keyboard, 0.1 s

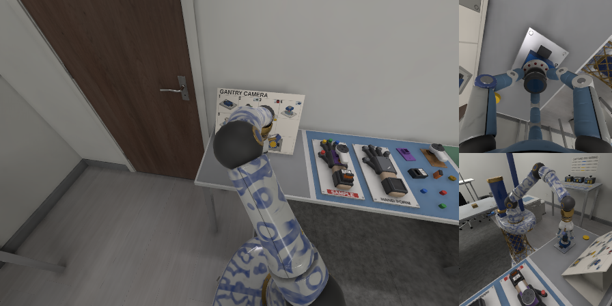R 119 645 515, -1 100 1, -18 1 -98, 43, tips 0 -30 146, 25 15 146, -26 14 146. Base. Camera 726, 0 76 65, 100 0 0

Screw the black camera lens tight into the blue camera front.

> z4
